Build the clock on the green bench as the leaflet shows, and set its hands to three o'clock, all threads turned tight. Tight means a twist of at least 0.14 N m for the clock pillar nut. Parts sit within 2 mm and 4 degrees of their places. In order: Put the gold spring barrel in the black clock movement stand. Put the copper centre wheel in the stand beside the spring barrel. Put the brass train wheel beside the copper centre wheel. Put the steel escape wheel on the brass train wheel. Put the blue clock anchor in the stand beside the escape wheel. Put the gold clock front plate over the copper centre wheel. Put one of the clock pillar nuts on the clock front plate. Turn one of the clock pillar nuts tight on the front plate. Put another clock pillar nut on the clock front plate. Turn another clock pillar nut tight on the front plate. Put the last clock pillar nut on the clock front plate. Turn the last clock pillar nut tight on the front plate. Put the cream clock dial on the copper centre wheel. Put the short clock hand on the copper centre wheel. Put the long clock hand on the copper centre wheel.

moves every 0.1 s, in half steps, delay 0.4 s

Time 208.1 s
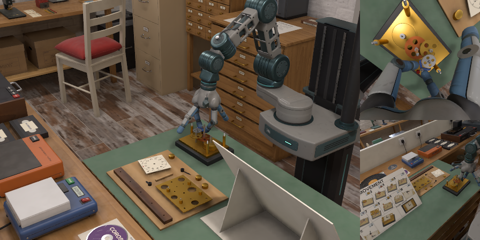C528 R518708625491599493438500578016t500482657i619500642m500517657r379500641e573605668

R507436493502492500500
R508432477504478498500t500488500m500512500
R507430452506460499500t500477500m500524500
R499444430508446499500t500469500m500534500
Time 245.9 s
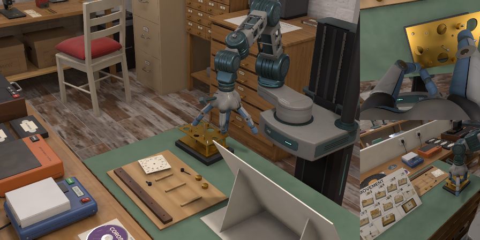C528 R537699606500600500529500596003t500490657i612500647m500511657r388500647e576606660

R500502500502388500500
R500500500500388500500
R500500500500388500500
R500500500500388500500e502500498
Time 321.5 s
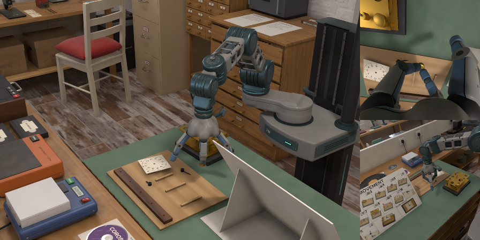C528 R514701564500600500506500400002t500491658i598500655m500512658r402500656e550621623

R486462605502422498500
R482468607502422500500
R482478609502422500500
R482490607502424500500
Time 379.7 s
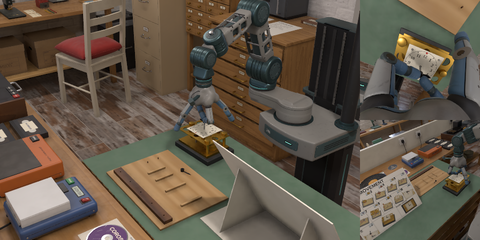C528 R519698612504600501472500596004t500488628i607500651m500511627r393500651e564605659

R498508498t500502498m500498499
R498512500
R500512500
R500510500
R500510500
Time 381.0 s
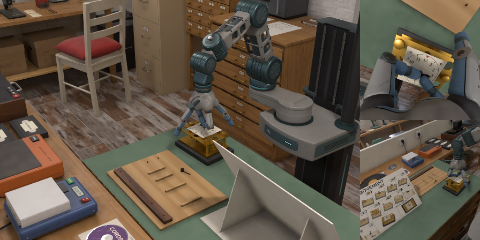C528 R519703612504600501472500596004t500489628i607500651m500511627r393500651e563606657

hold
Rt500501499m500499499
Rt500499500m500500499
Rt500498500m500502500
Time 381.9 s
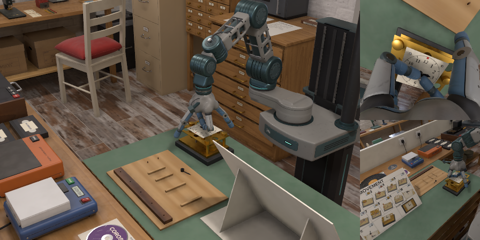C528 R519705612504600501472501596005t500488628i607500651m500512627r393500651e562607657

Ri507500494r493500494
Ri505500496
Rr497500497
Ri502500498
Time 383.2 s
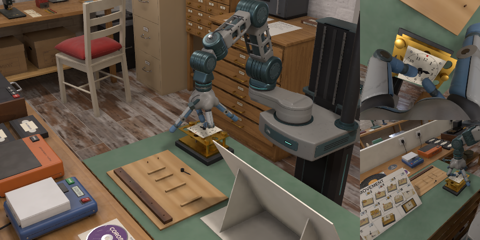C528 R518700612503600500471501596020t500480628i624500639m500519627r376500638e563606658

R481506470500420502500e482508476
R487508471500422502500e486508479
R489510471500422502500e486510477
R485512468500422502500
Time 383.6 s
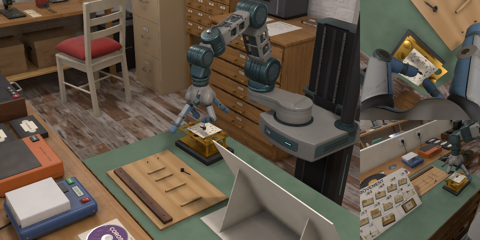C528 R514695608502600501437501578022t500480628i624500639m500521627r376500638e561607655

R482512462500422502500
R476512458500422502500
R472512455502420502500
R470516455502422502500
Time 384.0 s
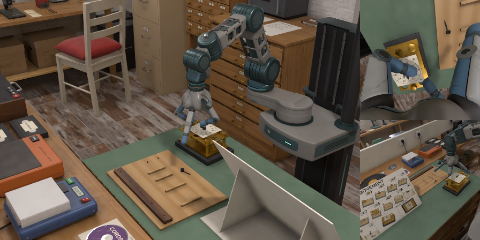C528 R511697601501600501405501531023t500479628i624500639m500521627r376500638e557609650

R473520451502422502500
R475524449502422502500
R477528448502422502500e474532453
R479532450502424502500
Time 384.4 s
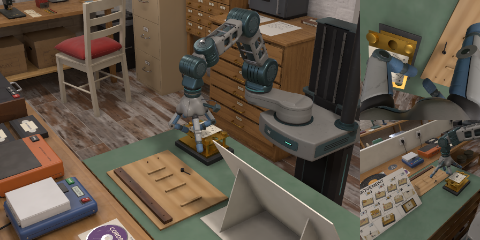C528 R506699593499600501404500474023t500479628i624500639m500521627r376500638e552612643

R482534452502430502500
R486528460502446502500
R491520473502464502500
R497510488500482502500
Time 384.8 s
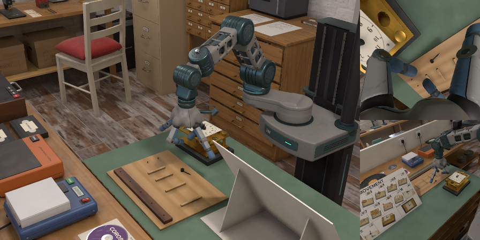C528 R500704582498600502433500426023t500479628i624500639m500521627r376500638e546617633

hold
R500500500
hold
hold
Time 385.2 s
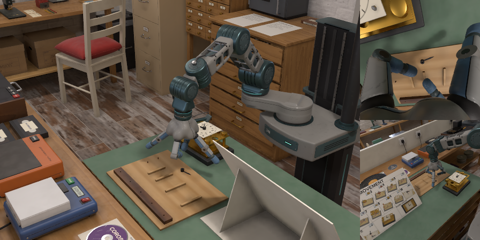C528 R497710574497600502468501405023t500479628i624500639m500521627r376500638e543621626

R502520500
R502538500
R502550498
R502548498
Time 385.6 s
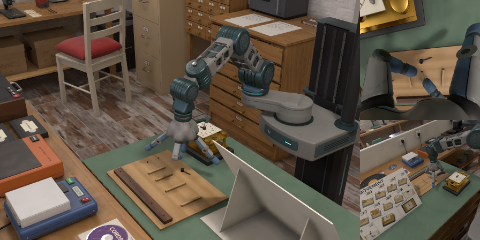C528 R497710574496600502471501404023t500479628i624500639m500521627r376500638e543621625

R502538498
R500530500
R500524500498502498500
R500520500
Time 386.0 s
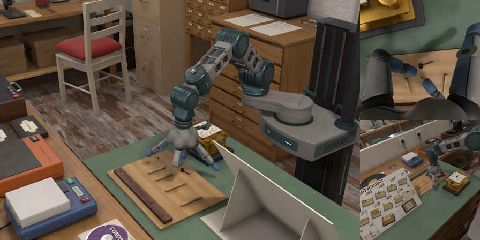C528 R497718574496600502470501405023t500479628i624500639m500521627r376500638e542624624

R500512500500500500500
hold
Ri501500499
Rt500505500m500495500
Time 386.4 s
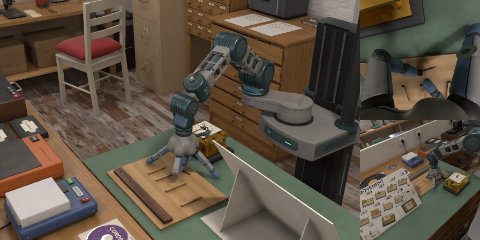C528 R497725573497600502469501405023t500479628i624500639m500521627r376500638e540626622

hold
Rt500505500i499500500m500495500
Rt500505500m500495500
Rt500505500m500495500
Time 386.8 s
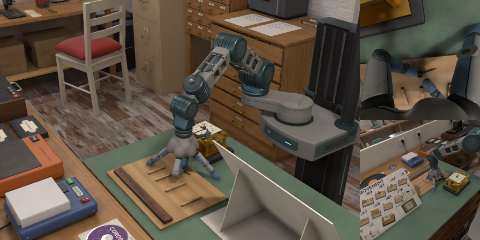C528 R497726573497600502470501405023t500479628i624500638m500521627r376500638e540627622

Rt500505500m500495500
Rt500505500m500495500
Rt500501499m500499499
Rt500501498i499500501m500498497r502500502
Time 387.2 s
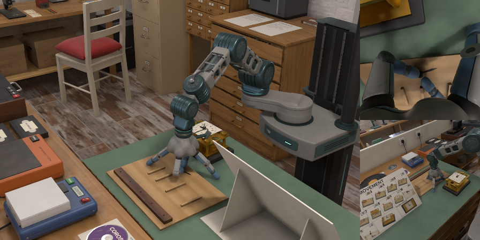C528 R497726573497600502470501405009t500487628i624500638m500515628r376500638e540627622

Ri497500503r505500504
Ri496500504r507500506
R500498500i495500504r507500506
R500494500i494500505r507500505
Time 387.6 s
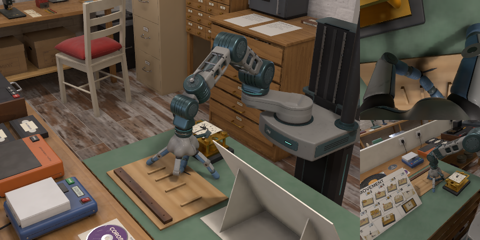C528 R497725573497600502470501405004t500489628i623500638m500512628r376500638e540627622

R500486500i494500505r507500505
R500478500
R500466500i495500504r507500505
R500456500i495500504r506500504
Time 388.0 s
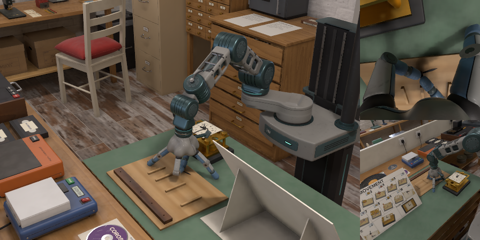C528 R497725573497600502470501405004t500489627i621500641m500512627r381500642e540627622

R500456500i494500504r506500504e509492513
R500462500i494500504e507492509
R500478502e504492504
Re502498502
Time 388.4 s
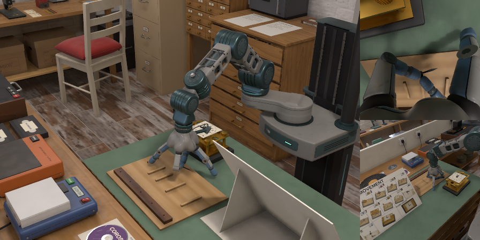C528 R497719573497600502470501405004t500489627i615500646m500512627r389500648e541625623

R500498500
hold
hold
hold
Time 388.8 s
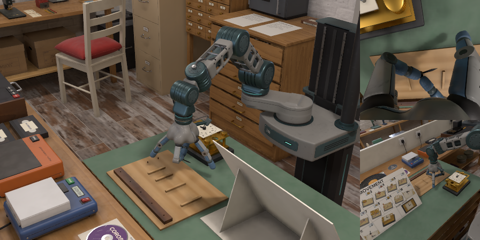C528 R497713574497600502470501405004t500489627i609500650m500512627r393500651e542622625

R505486515500516500500
R511470531498534500500
R517454550498552500500
R522448560498562498500
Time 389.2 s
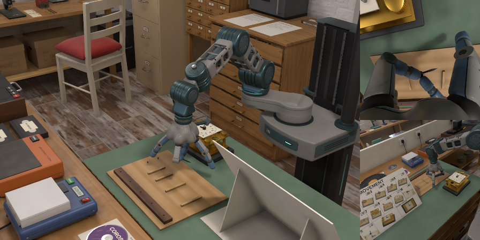C528 R497713574497600502470501405004t500489627i608500650m500512627r393500651e542622625

R530448565500568498500
R534450568500570498500
R540456568500572498500
R542462566500572498500
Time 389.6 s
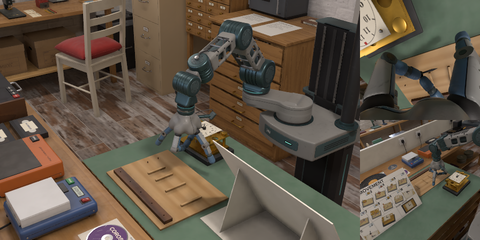C528 R500706581497600502445500417004t500489627i608500650m500512627r393500651e545618630

R538468560500572498500
R535472556500570498500
R529478549500570498500
R526482543500570498500
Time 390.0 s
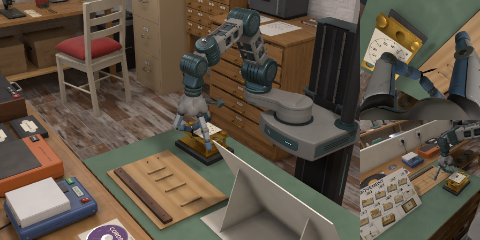C528 R508696595498600502411500455004t500489627i608500650m500512627r393500651e554611643

R523486534502568498500e524498526
R519490528502562498500
R514494519502548498500
R507498511500532498500
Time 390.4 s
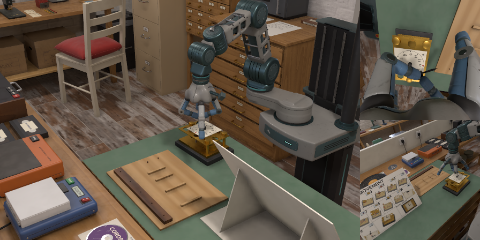C528 R515691606500600502400500505004t500489627i608500650m500512627r393500651e562606654

R504500504500516498500
hold
R500500500
R498500500500500500500
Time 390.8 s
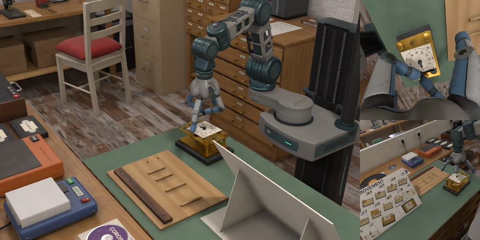C528 R518689611502600503410500544004t500489627i608500650m500512627r393500651e566605659

hold
R500510500
R500528500
R500540500
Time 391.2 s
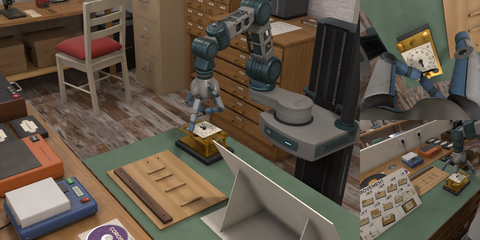C528 R519689612502600503412501548004t500489627i608500650m500512627r393500651e566605660

R502538500
R502528500
hold
hold
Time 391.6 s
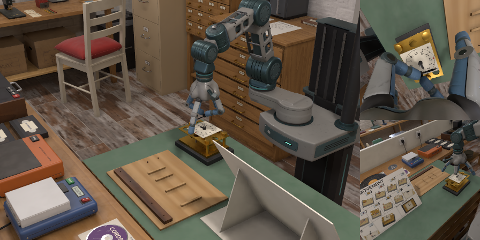C528 R519693612503600503412501548004t500489627i608500650m500512627r393500651e565605659

hold
hold
R500502500
R500506498
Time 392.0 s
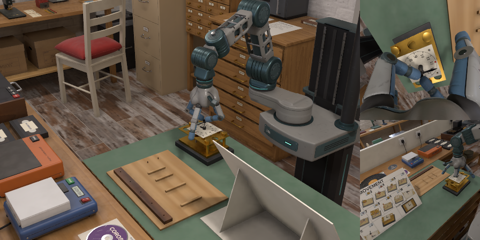C528 R519697612502600503412501548004t500489627i608500650m500512627r393500651e564606658

R500508498
R500510498
R500510500
R500510500
R500512502
R500496500
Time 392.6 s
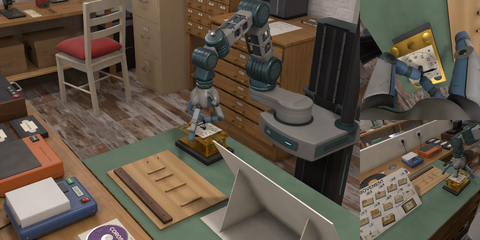C528 R519698612502600503412501548004t500489627i608500650m500512627r393500651e564606657

hold
hold
hold
hold
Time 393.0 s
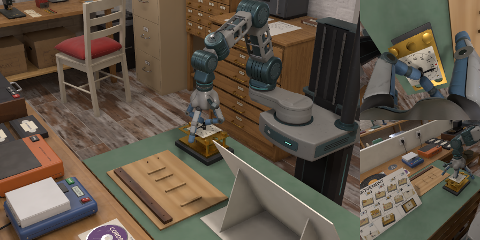C528 R519701612502600503412501548004t500489627i608500650m500512627r393500651e563606657

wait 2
R500504500
R500506500
R500508500
R500508500
R500506500t500502498i499500501m500498500
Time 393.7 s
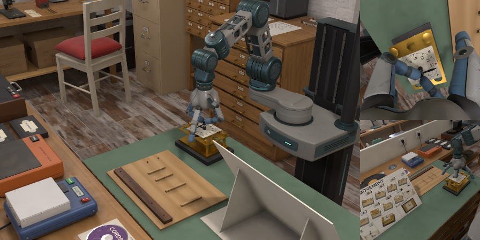C528 R519699612502600503412501548004t500489627i608500650m500512627r393500651e564606657

R500506500
R500508500
R500506500
hold
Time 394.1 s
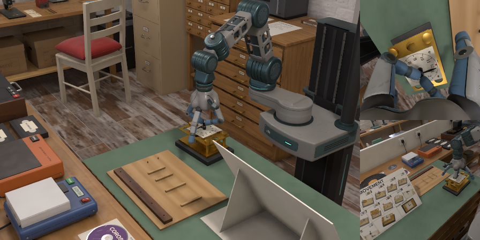C528 R519701612502600503412501548004t500489627i608500650m500512627r393500651e563606657

hold
Rt500501499m500498498
Rt500501500m500499500
Rt500499500m500501500
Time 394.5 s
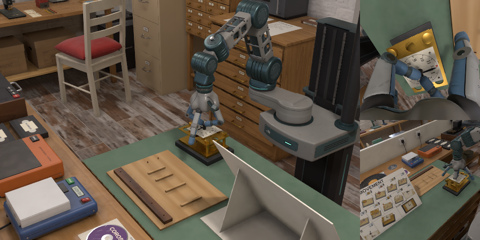C528 R519702612502600503412501548004t500490627i607500651m500512628r393500651e563607656

Rt500496500m500504500
Rt500494500m500506500
Rt500493500i508500494m500506500r492500495
Rt500495500i512500491r488500491
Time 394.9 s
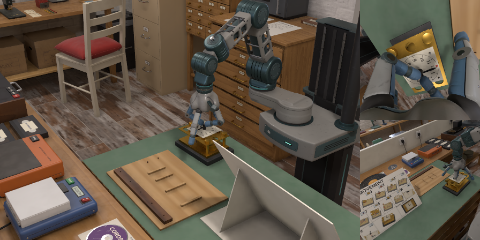C528 R519702612502600503412501548004t500489627i607500651m500512628r393500651e563607656

Ri513500490r487500490
Ri509500493r490500492
Ri506500495r494500495
Ri504500497
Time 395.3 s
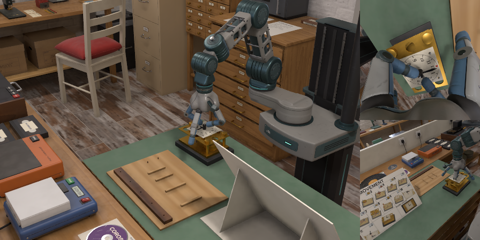C528 R519702612502600503412501548016t500483627i611500648m500518628r389500649e563607656

Rr498500499
hold
hold
R500480500
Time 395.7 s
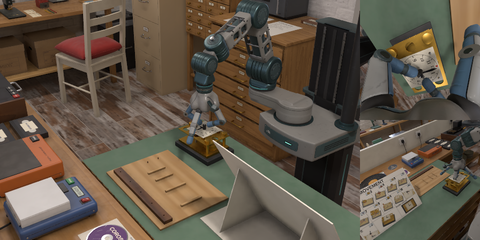C528 R519702612502600503412501548019t500481627i623500639m500519628r377500639e563607656

R500460500
R504446500
R506440503t500494500m500506499
R512426505t500483507m500517508
R516416506t500483514m500518514
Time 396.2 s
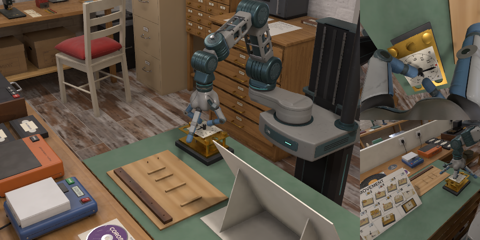C528 R519700612502600503412501548019t500481627i624500638m500519628r376500638e563606657

R516416506m500514513
R514424505t500494508
R512444503t500497503
R508462503
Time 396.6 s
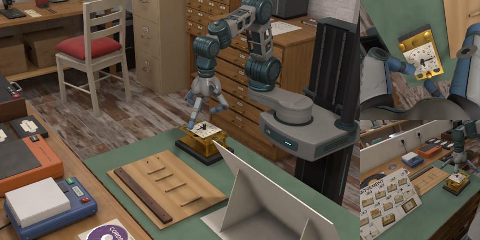C528 R520685612502600503412500548040t500470632i624500638m500529632r376500638e567604661

R502480500
R500494500
hold
hold
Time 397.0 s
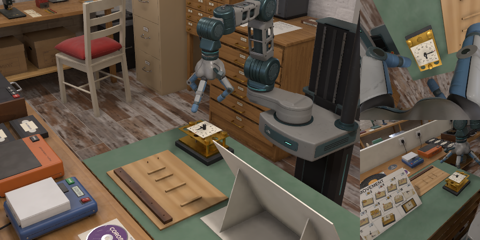C528 R523671613502600503412500548059t500461642i624500638m500539642r376500638e571602664

hold
hold
hold
hold
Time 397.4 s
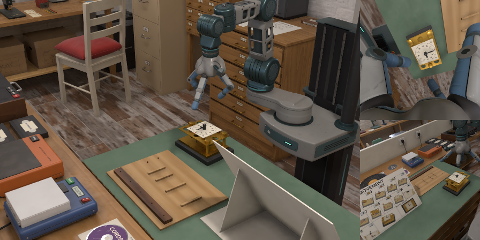C528 R523670613502600503412501548059t500461642i624500638m500539642r376500638e571602664

hold
hold
hold
hold
